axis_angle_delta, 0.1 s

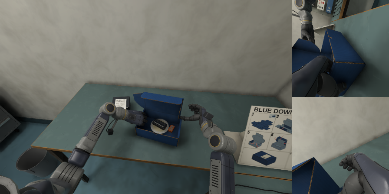R 571 -162 160, 57 67 -48, 80 -59 12, 79, tips 14 -2 124, 21 92 125, 4 92 126, -13 93 122, -28 93 107. L 564 88 39, 51 -24 -83, 25 96 -12, 4, tips 15 -35 124, 20 -54 124, 4 -55 125, -13 -54 122, -28 -54 109. Base. Camera 115 9 646, 75 8 -66, 11 -99 0

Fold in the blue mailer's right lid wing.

right position: 0.9 1.9 0.0; rotation: -0.16 -0.01 0.99 9.6; gripper: 7.9; thumb: 0.1 -0.1 0.0; index: 0.0 -0.1 0.0; middle: 0.0 -0.1 0.0; ring: 0.0 -0.1 0.0; little: 0.0 0.0 0.0
left position: 0.0 -0.1 -0.6; rotation: -0.59 0.68 0.44 0.9; gripper: 0.0; thumb: 1.1 -2.6 -1.1; index: 0.0 0.9 -0.4; middle: 0.0 0.2 -0.1; ring: 0.2 0.7 -0.3; little: 0.1 0.3 -0.1
base: 0.0 0.0 0.0
